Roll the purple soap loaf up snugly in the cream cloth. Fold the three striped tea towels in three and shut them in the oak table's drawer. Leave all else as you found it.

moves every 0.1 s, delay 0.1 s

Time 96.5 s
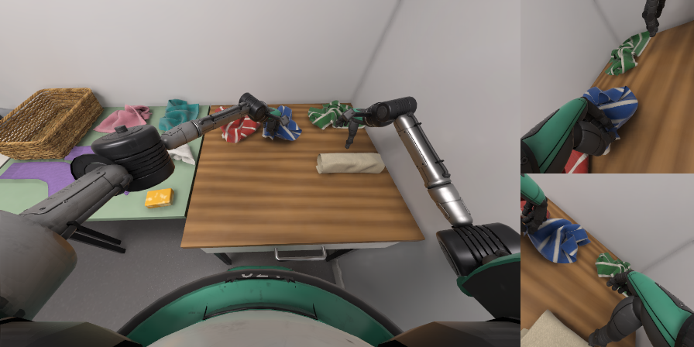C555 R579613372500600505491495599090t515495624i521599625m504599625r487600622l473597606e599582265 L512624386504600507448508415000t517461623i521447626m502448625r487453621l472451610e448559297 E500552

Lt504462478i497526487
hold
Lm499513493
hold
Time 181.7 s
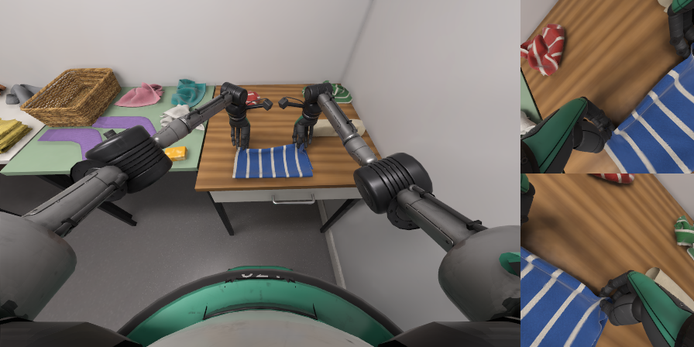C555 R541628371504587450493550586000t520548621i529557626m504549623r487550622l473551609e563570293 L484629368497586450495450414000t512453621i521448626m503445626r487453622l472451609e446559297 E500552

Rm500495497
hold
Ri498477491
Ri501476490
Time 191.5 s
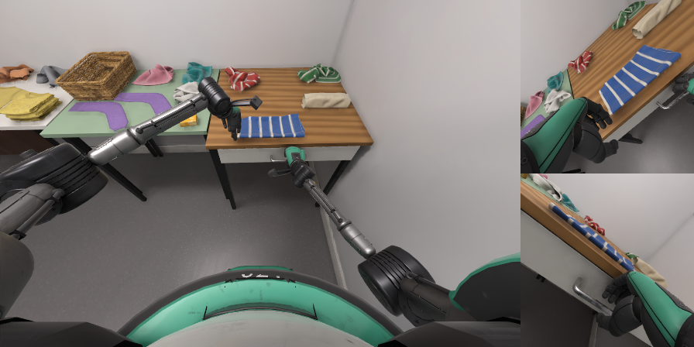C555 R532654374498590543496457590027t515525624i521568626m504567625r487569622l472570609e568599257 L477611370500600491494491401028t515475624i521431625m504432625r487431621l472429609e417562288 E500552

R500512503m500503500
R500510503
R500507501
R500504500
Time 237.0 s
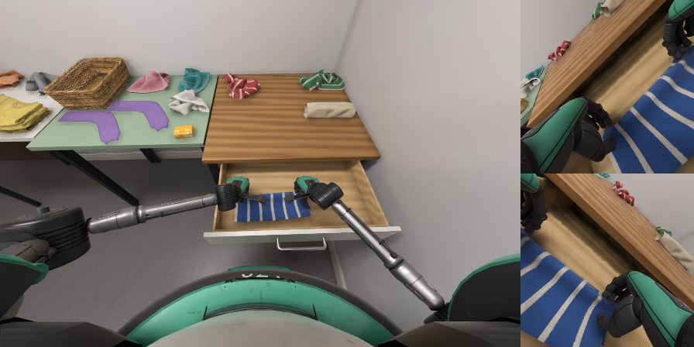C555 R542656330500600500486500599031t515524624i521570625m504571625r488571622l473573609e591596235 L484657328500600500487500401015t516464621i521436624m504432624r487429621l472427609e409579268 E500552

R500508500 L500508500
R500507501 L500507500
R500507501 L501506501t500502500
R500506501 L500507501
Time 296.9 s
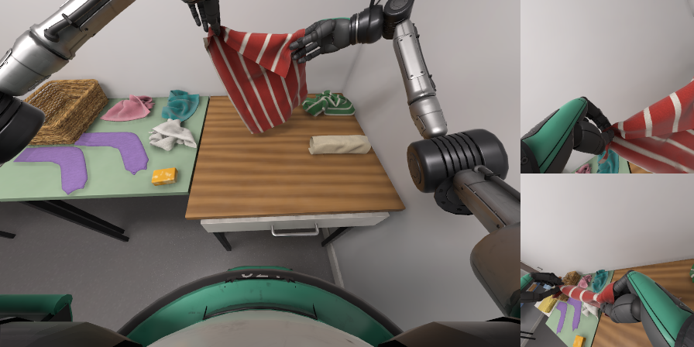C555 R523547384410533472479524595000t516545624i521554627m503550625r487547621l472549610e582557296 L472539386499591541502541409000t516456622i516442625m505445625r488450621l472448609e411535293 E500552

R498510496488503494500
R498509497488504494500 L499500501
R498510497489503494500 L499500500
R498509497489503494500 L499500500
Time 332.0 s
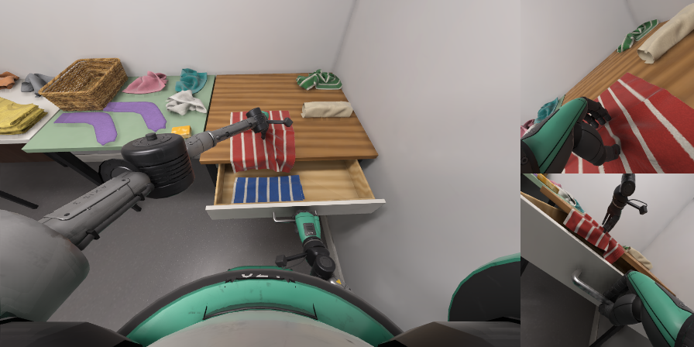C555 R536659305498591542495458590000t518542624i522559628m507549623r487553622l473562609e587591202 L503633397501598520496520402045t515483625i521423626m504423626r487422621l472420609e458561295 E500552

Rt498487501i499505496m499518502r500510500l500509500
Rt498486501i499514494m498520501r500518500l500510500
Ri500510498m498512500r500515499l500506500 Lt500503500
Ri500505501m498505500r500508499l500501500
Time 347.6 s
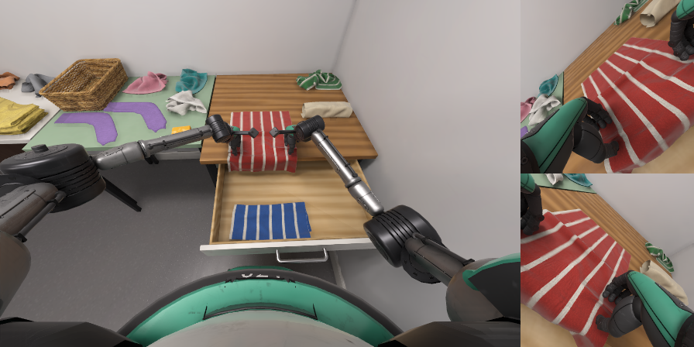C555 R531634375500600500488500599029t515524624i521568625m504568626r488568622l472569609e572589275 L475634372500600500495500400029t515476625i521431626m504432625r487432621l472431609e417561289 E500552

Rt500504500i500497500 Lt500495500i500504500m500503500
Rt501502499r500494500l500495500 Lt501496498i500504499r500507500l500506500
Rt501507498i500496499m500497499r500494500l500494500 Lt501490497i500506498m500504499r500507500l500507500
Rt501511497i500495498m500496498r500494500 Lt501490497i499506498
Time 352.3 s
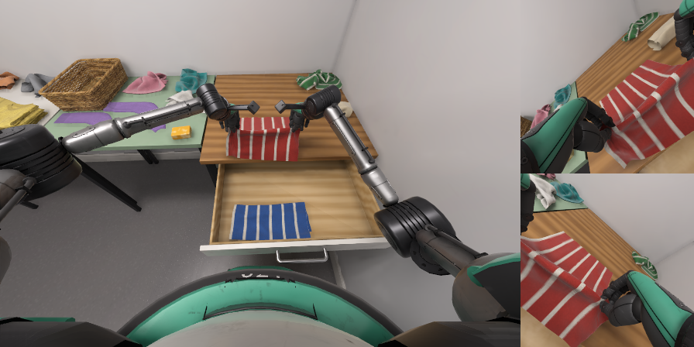C555 R534608376499600504488496599000t519546622i523558626m505551624r488548622l473550609e576585278 L476609373500600504495504400000t512451621i524446625m502444626r487452622l472450609e412553289 E500552

R506462503 L505462503502500500500
R506463502502499500500 L504462502502500500500
R505463501502499500500 L504463500502500500500
R503466497503500500500 L502466497503500500500
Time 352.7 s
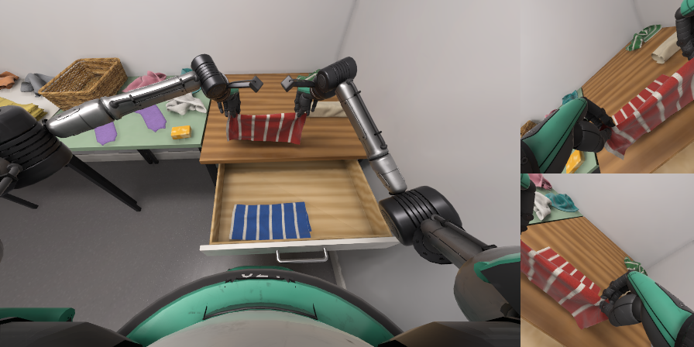C555 R536593377499600507488493599000t519546622i523558626m505551624r488548622l473550609e578581281 L478593374500600507495507400000t512451621i524446625m502444626r487452622l472450609e411546291 E500552

R501468494504500501500 L500468494504500499500
R500469493504500501500 L499469492504500499500
R500469493504500500500 L499469492504500500500e492487497
R500470492504500500500 L500470493504500500500e494488498
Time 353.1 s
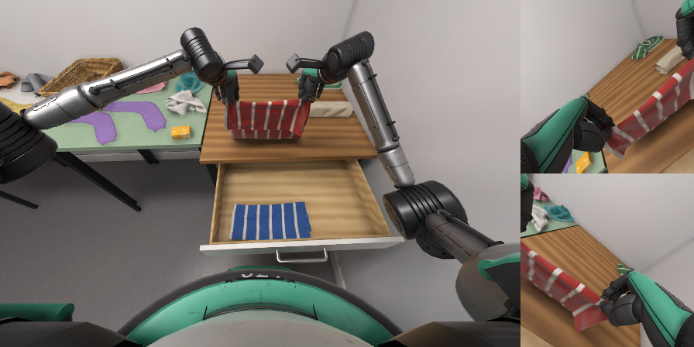C555 R536579375498599513488487598000t519546622i523558626m505551624r488548622l473550609e579578283 L478580372501599513495513401000t512451621i524446625m502444626r487452622l472450609e409543290 E500552

R501472491504500500500 L500472492504500500500e493489497
R500480488 L500481488
R500488484501500500500 L500488484501500500500
R500493482 L499493482
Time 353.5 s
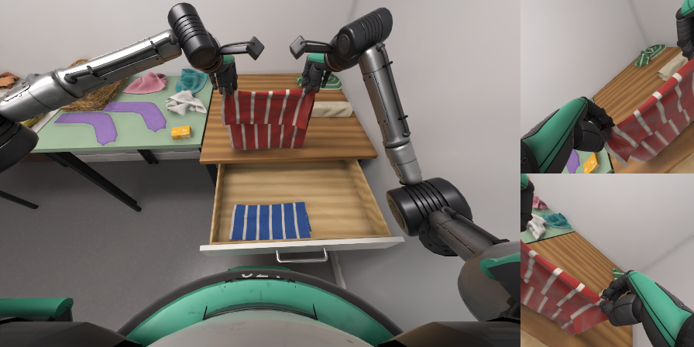C555 R536570371498598517488483598000t519546622i523558626m505551624r488548622l473550609e580577284 L478570369501599517495517402000t512451621i524446625m502444626r487452622l472450609e406538289 E500552

R500493482 L500493481
R500493482 L500494482
R500495481499500500500 L500495481
R500500480497500500500 L499500480498500500500
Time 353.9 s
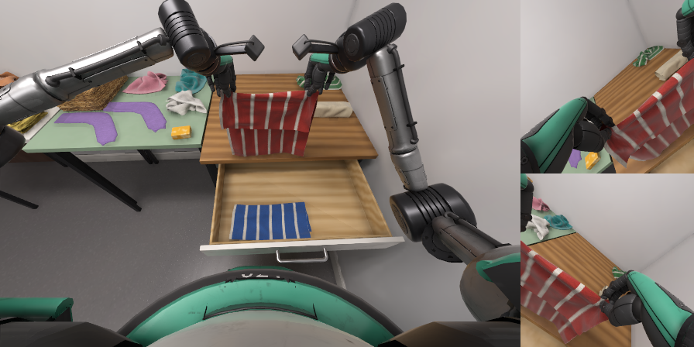C555 R537567364498598517488482598000t519546622i523558626m505551624r488548622l473550609e582578282 L479568361501598517495517402000t512451621i524446625m502444626r487452622l472450609e403538287 E500552

R500505479496500500500 L499505479496500501500
R500508478495500500500 L500508479494500501500
R500509478494500499500 L500508479494500501500e494499496
R500509479494500499500 L500508478494500500500e495498496
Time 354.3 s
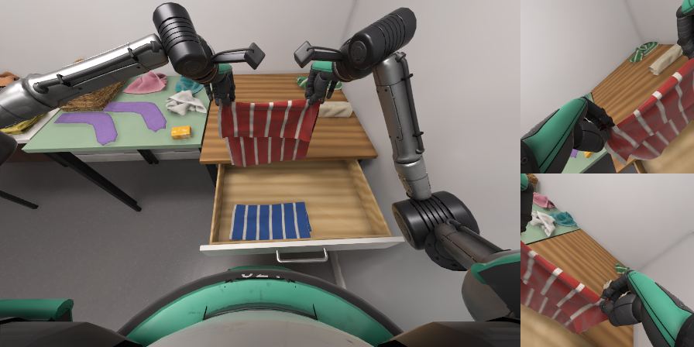C555 R537569355498599512488488599000t519546622i523558626m505551624r488548622l473550609e583581279 L479570352500599512495512401000t512451621i524446625m502444626r487452622l472450609e401538285 E500552

R500508479494500499500 L499508478495500500500
R500509479495500499500 L500510478495500500500
R500510479495500499500 L500511479495500501500
R500511479495500500500 L500511480494500501500
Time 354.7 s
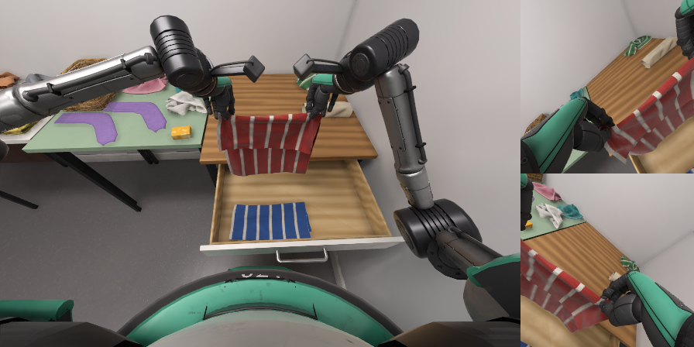C555 R537573346500600505488495599000t519546622i523558626m505551624r488548622l473550609e584583276 L479574343501600505495505400000t512451621i524446625m502444626r487452622l472450609e399538284 E500552

R500511480495500500500 L500512480494500501500
R500512480494500500500 L500512480495500500500
R500512480495500499500 L499511480495500500500
R500511479495500499500 L499511480495501500500
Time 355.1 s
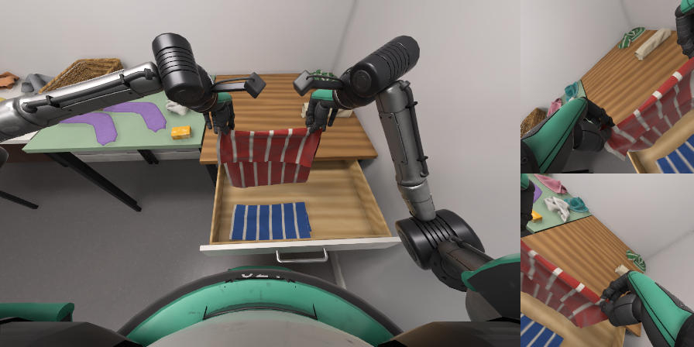C555 R537578337500600497488503599000t519546622i523558626m505551624r488548622l473550609e585586272 L479579335500600498495498400000t512451621i524446625m502444626r487452622l472450609e398540282 E500552

R500511480495500499500 L499511480495500501500
R500511481495500500500e506503490 L500511480495500501500
R500511481495500500500e511500491 L500511481496500501500
R501509483e513498493 L500509484497500500500
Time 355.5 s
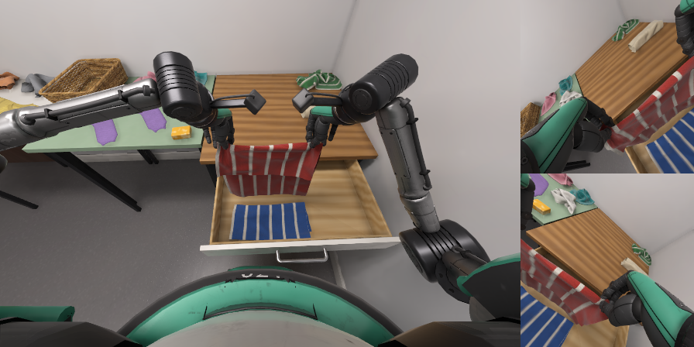C555 R537583329501600491488509599000t519546622i523558626m505551624r488548622l473550609e587588267 L479583326499600491495491401000t512451621i524446625m502444626r487452622l472450609e397542281 E500552

R500507485497500499500e512497494 L500507486497500500500e497499497
R500505487e511497495 L499505487
R500504488498500500500e510496494 L499505487498500500500
R500506487497500500500e510497494 L500506487498500500500
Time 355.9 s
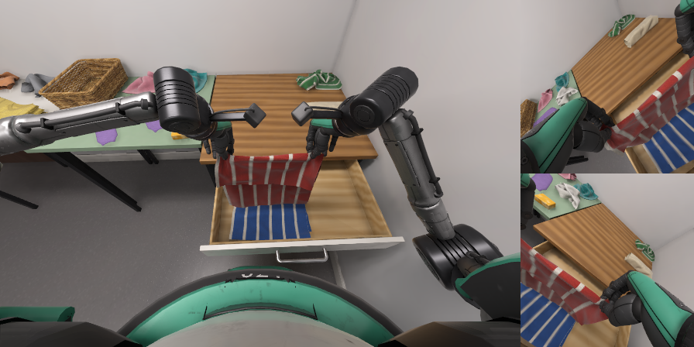C555 R537586323502599488488512599000t519546622i523558626m505551624r488548622l473550609e592587265 L479586320499599488495488401000t512451621i524446625m502444627r487452622l472450609e396542279 E500552

R500505487e510496494 L500505488498500501500
R501505489498500500500e510496495 L500505490498500501500
R501504493e509496497 L500504492
R500502497e505497499
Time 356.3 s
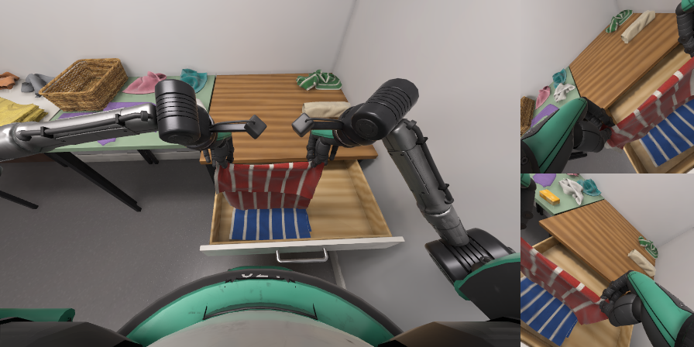C555 R537588318502599485489515598000t519546622i523558626m505551624r488548622l473550609e596585262 L479588316499599485495485401000t513451621i524446625m502444627r487452622l472450609e395543279 E500552

hold
R500499500
hold
hold
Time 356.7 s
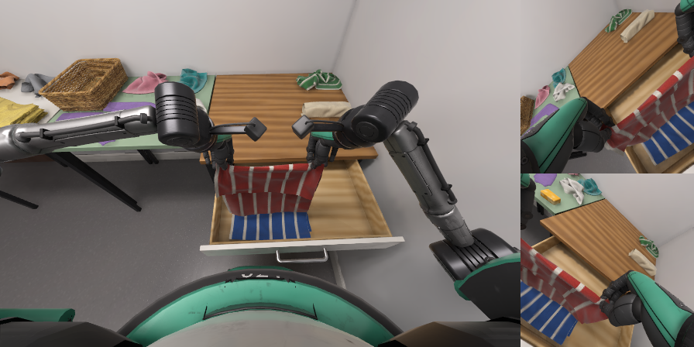C555 R537588318502599485489515598000t519546622i523558626m505551624r488548622l473550609e598585262 L479589315499599485495485401000t513451621i524446625m502444627r487452622l472450609e395543279 E500552

hold
hold
hold
hold
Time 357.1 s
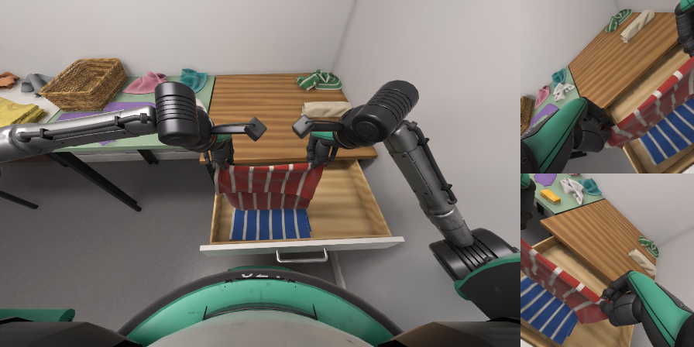C555 R537588318502599485488515598000t519546622i523558626m505551624r488548622l473550609e598585262 L479589315499599485495485401000t513451621i524446625m502444627r487452622l472450609e395543279 E500552

hold
hold
hold
hold
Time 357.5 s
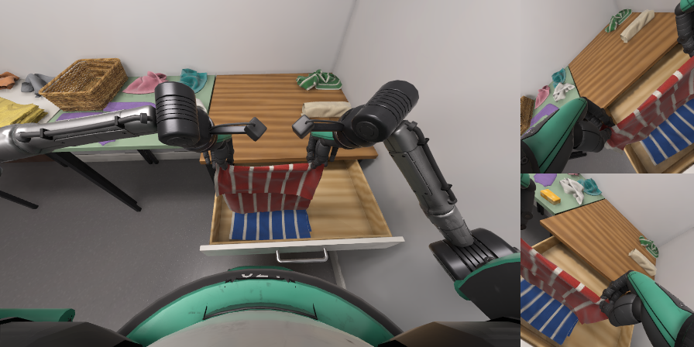C555 R537588318502599485488515598000t519546622i523558626m505551624r488548622l473550609e598585262 L479589315499599485495485401000t513451621i524446625m502444627r487452622l472450609e395543279 E500552

hold
hold
hold
hold
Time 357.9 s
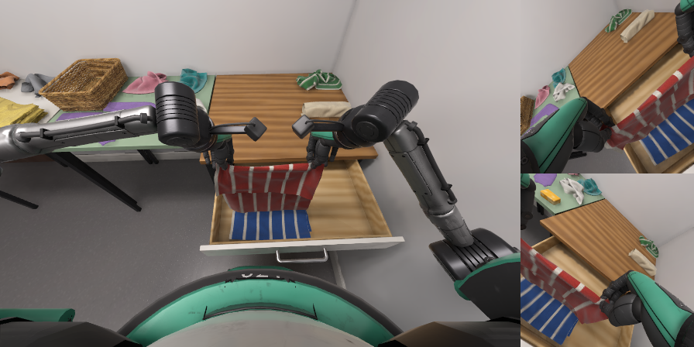C555 R537588318502599485488515598000t519546622i523558626m505551624r488548622l473550609e598585262 L479589315499599485495485401000t513451621i524446625m502444627r487452622l472450609e395543279 E500552

hold
L500500499
R500503499e504498499 L500502499
R500506499e508495498 L500506499
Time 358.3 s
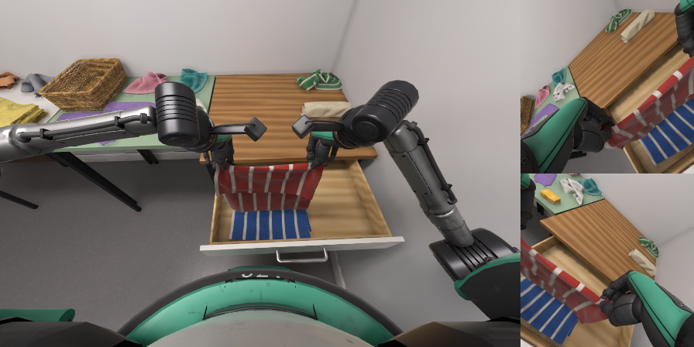C555 R537588318502599485489515598000t519546622i523558626m505551624r488548622l473550609e598585262 L479589315499599485495485401000t513451621i524446625m502444627r487452622l472450609e395543279 E500552

R501510498e512493496 L500510498
R501512498e511495493 L500513498
R500514499e507499491 L500514499
R500513502 L499513502501500500500
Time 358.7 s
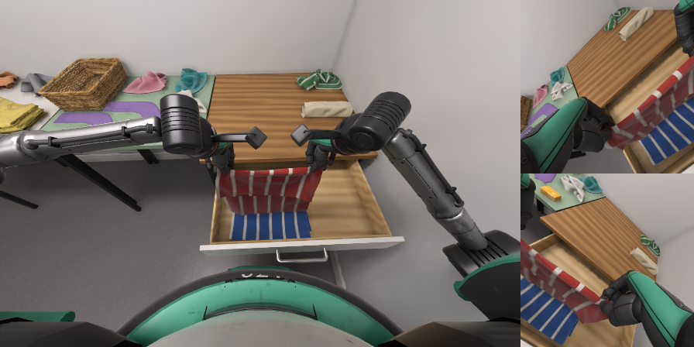C555 R537592317502599485488515598000t519546622i523558626m505551624r488548622l473550609e602582260 L479593314499599485495484401000t512451621i524446625m502444627r487452622l472450609e395545278 E500552

R500512506502500500500 L499511507502500499500
R500510511503500500500 L500509512503500499500
R500508515504500500500 L500508516504500500500
R500507519504500501500 L500508518504500500500
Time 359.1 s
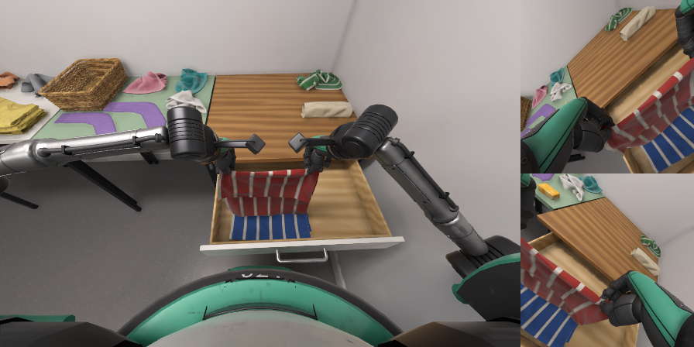C555 R537597320502599487488513599000t519546622i523558626m505551624r488548622l473550609e603583258 L479598318500599487495487401000t512451621i524446625m502444627r487452622l472450609e395547277 E500552

R500507521505500501500 L500507520504500500500
R501507521505500501500 L500506521505500499500
R500507521505500500500 L500507521505500499500
R500508521505500500500e493506500 L500508521505500499500
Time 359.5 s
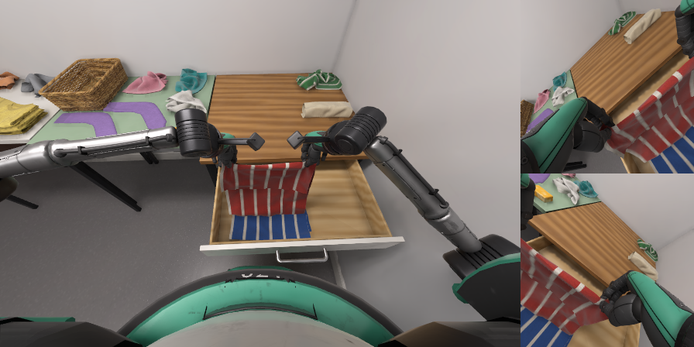C555 R537600329501600494488506599000t519546622i523558626m505551624r488548622l473550609e602583258 L479601326500600494494494400000t512451621i524446625m502444627r487452622l472450609e396548278 E500552

R500510522506500501500e493507498 L500511522506500500500
R501513523506500501500 L500513523507500500500
R500514523507500501500 L500514523507500499500
R500514523507500501500 L500513523506500499500e504504502
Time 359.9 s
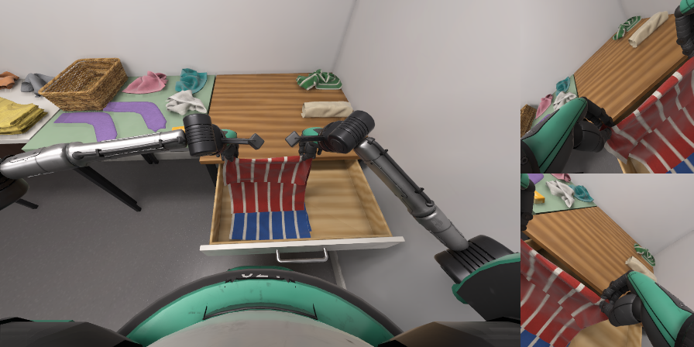C555 R537605339500600501488499599000t519546622i523558626m505551624r488548622l473550609e599585259 L479606336500600502494502400000t512451621i524446625m502444627r487452622l472450609e398551279 E500552

R500514521507500501500 L500514522506500499500e505504503
R500514521507500501500 L501514522507500499500e506506503
R500515520507500501500 L501515520507500499500e506508502
R500514520507500501500 L500514520507500499500
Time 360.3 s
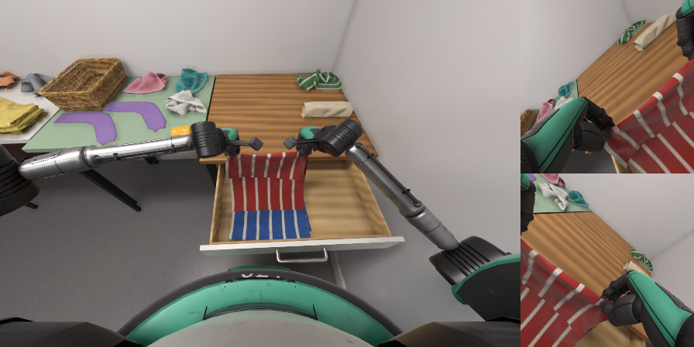C555 R537611348499599510488489599000t519546622i523558626m505551624r488548622l473550609e598587258 L479612345501599510494510401000t512451621i524446625m502444626r487452622l472450609e400553280 E500552

R500515519507500501500 L500514519507500499500
R500515519507500501500 L500515519508500500500
R500515519507501501500 L500515519508499500500
R500514519507501501500 L500514518507499499500
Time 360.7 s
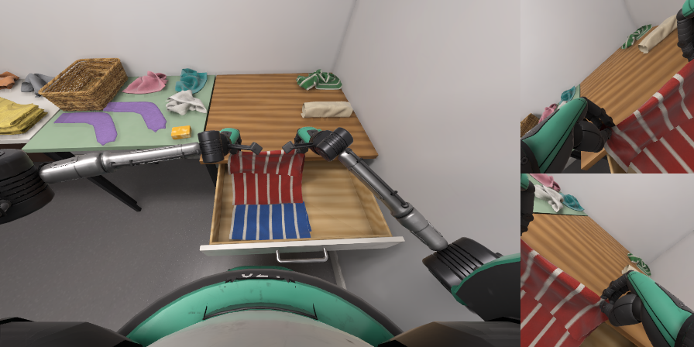C555 R537617356497598520488480597000t519546622i523558626m505551624r488548622l473550609e596588258 L478618354501598520494520402000t512451621i524446625m502444626r487452622l472450609e402556281 E500552

R500512515506500500500 L500511515506500499500
R500508511505500500500 L500508511
R500504506 L500504506502500500500
L500501502
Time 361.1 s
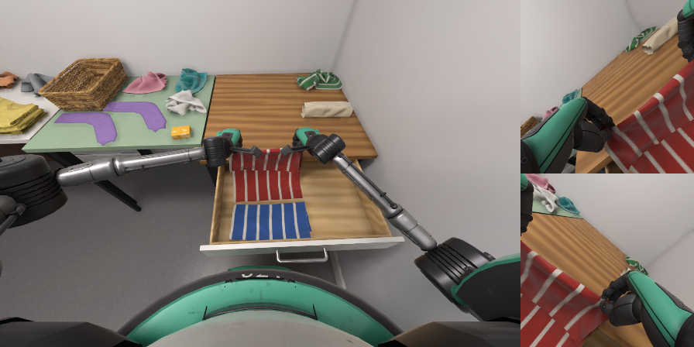C555 R537622362497596527488473596000t519546622i523558626m505551624r488548622l473550609e593590258 L478622359501596526494526404000t512451621i524446625m502444626r487452622l472450609e405560281 E500552

hold
hold
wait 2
L500500500501500500500
R501503499502499500500 L500502499502499499500
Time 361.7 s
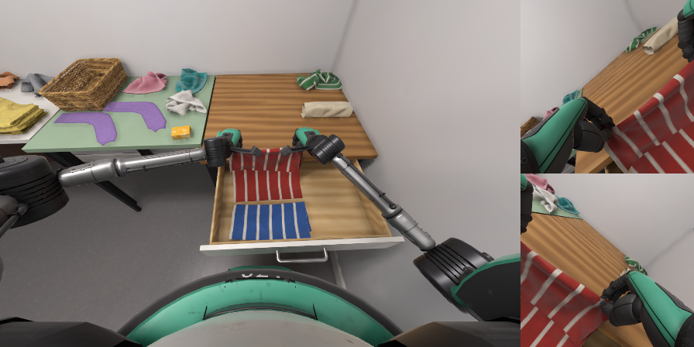C555 R537622363497596527489473595000t519546622i523558626m505551624r488548622l473550609e592590258 L478622360501596527495527404000t512451621i524446625m502444626r487452622l472450609e405560281 E500552

R501506499503499501500 L501506498503499499500
R501511499505499501500 L502510496505498500500
R501513500507499501500 L502514495507498500500
R501515498508499501500 L501515493508498499500e503511495
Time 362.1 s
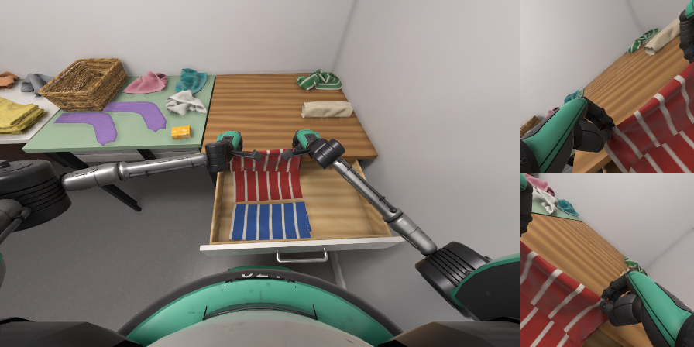C555 R537624363496595531488469594000t519546622i523558626m505551624r488548622l473550609e593591256 L479625359501595531496531405000t512451621i524446625m502444626r487452622l472450609e406563280 E500552

R500514496507500501500 L501515492507499499500
R500514493506500501500 L501514492507499500500
R500514491506500501500 L500514491506499500500
R500514488505500500500 L500514489504500500500
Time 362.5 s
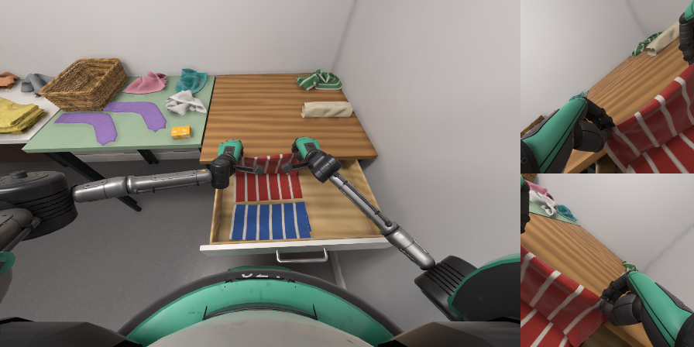C555 R537631362494592540488460591000t519546622i523558626m505551624r488548622l473550609e592593250 L479631357501591541498541409000t512451621i524446625m502444626r487452622l472450609e407567278 E500552

R500514486503500500500 L500514486502500500500
R500513485e499503485 L499514485502500500500
R500513485501500500500e499503485 L499514484
R500514484e498503485 L500514485
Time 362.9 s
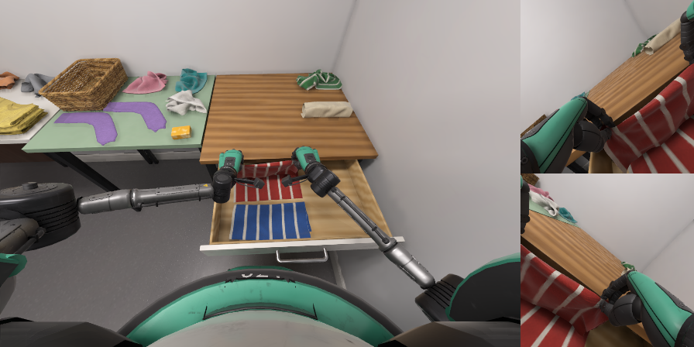C555 R537636356494589544488455589000t519546622i523558626m505551624r488548622l473550609e590596243 L479637351501589545498545411000t512451621i524446625m502444626r487452622l472450609e407571275 E500552

R500514485e497503485 L500514485
R500514485e497503485 L500513485
R500514485e496503485 L500513485
R500513485e496502485 L500513486
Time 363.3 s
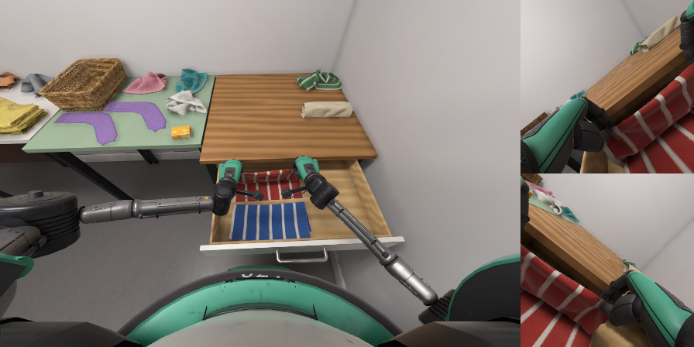C555 R537642350494589545487455588000t519546622i523558626m505551624r488548622l473550609e589597236 L479642345501589545498545411000t512451621i524446625m502444626r487452622l472450609e407574272 E500552

R500512486e495502486 L500513486
R500513486e495502486 L500513486
R500514487e494502487 L500513487
R500512488e494502488 L500513488
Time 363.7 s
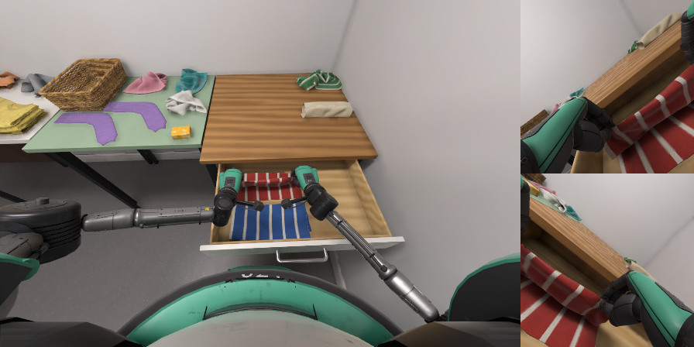C555 R537647344494589545487455588000t519546622i523558626m505551624r488548622l473550609e588598230 L479648339501589545498545411000t512451621i524446625m502444626r487452622l472450609e407576270 E500552

R500512488e494502488 L500512488
R499511489e494502488 L500512488
R500510490e494501490 L500509490
R500510490e494501490 L500510490
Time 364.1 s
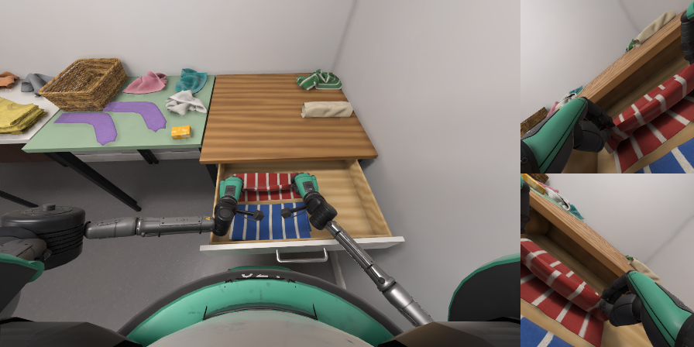C555 R537652339494589545487455588000t519546622i523558626m505551624r488548622l473550609e585599225 L479653334501589545498545411000t512451621i524446625m502444626r487452622l472450609e408579268 E500552

R500510491e493501490 L500509491
R500508492e494501492 L500508493
R500505495e496500494 L500505495
Re498500497 L500503497
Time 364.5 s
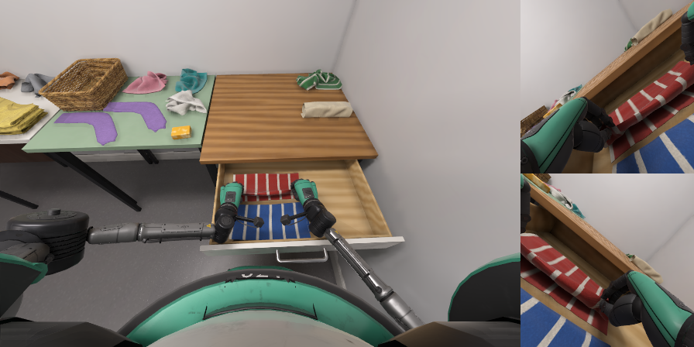C555 R537656336494589545487455588000t519546622i523558626m505551624r488548622l473550609e583599222 L480657331501589545498545411000t512451621i524446625m502444626r487452622l472450609e409580267 E500552

R500501499
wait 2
Lt507476486
Rt499516491i497485493m499498498r499505500l499504501 L500500499t505486493i496512495m502507496r500496501l500496501
Rt497496500i498499498m499509501r499515501l499512501 Lt503506501i498498499m502497498r500489501l499490501
